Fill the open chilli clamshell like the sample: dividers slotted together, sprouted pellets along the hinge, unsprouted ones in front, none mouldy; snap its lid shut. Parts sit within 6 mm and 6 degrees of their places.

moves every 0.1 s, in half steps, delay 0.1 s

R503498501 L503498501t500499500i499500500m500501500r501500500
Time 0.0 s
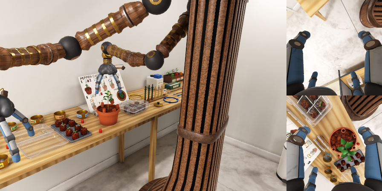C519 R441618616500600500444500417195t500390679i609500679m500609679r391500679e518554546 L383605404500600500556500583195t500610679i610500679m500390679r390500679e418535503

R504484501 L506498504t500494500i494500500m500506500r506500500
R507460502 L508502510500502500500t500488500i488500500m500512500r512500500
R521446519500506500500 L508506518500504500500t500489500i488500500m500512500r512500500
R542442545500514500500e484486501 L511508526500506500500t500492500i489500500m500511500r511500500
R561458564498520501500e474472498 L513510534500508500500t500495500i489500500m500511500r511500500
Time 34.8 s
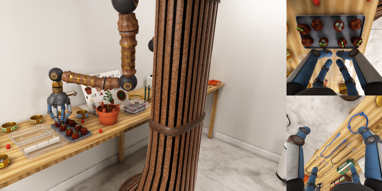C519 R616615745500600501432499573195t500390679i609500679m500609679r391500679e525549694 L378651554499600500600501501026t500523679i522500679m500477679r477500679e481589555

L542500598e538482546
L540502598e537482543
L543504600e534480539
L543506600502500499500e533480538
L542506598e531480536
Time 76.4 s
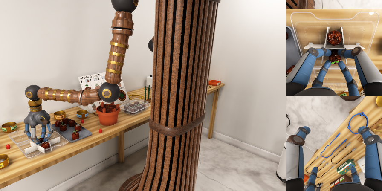C519 R616614745500600501432499573195t500390679i609500679m500609679r391500679e526549694 L357668521500600500502500400038t500530679i527500678m500472679r468500678e460590508

Lt500501500i501500500m500499500r499500500
Lt500501500i502500500m500499500r499500500
Lt500502500i502500500m500498500r498500500
Lt500502500i502500500m500498500r498500500
Li502500500
Lt500501499i502500500m500497499r501500500
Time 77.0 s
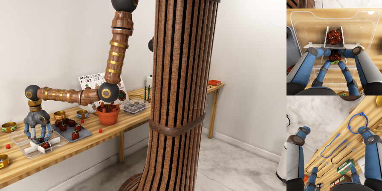C519 R616614745500600501432499573195t500390679i609500679m500609679r391500679e526549694 L356668521500600500502500400043t500532680i530500679m500469680r466500679e460590508

Li502500500m500498499
Lr502500500
hold
hold
hold
L499496498
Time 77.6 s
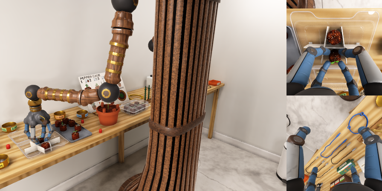C519 R616614745500600501432499573195t500390679i609500679m500609679r391500679e526549694 L356668521500600500502500400046t500533679i532500679m500467679r467500679e460590508

L499488496
L501470497
L506456500t500502500i503500500m500498500r498500500
L523462505
L538472513t500501500e537514568
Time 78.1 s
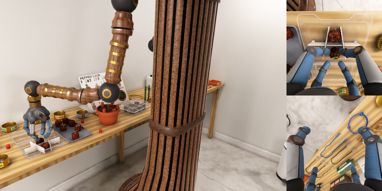C519 R616614745500600501432499573195t500390679i609500679m500609679r391500679e526549694 L357661521499600500502500400048t500534679i533500679m500466679r466500679e460590508

L544476519e541512600
L544480519e538506618
L546490519e533498622
L547500521
L548502518
